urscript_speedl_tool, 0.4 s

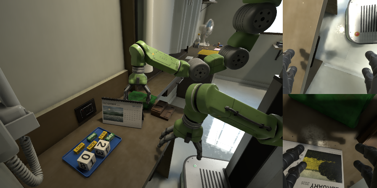R -25 408 618, -5 98 -18, 100 6 0, 95, tips 18 -55 147, 18 55 147, -18 55 147, -18 -55 147. L 146 451 355, -8 99 15, 95 12 -28, 126, tips 18 74 147, 18 -74 147, -18 -74 147, -18 74 147. Camera 505, 0 51 86, 100 0 0

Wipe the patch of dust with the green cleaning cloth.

speedl(in_tool([-0.001, -0.058, 0.085, -0.05, -0.02, 0.43]), a=5) # right
rq_move(62) # right
set_thumb([0.000, 0.000, 0.000]) # right
set_index([0.000, 0.000, 0.000]) # right
set_middle([0.000, 0.000, 0.000]) # right
set_ring([0.000, 0.000, 0.000]) # right
speedl(in_tool([0.000, 0.000, 0.000, 0.00, 0.00, 0.00]), a=5) # left
rq_move(0) # left
set_thumb([0.000, 0.000, 0.000]) # left
set_index([0.000, 0.000, 0.000]) # left
set_middle([0.000, 0.000, 0.000]) # left
set_ring([0.000, 0.000, 0.000]) # left
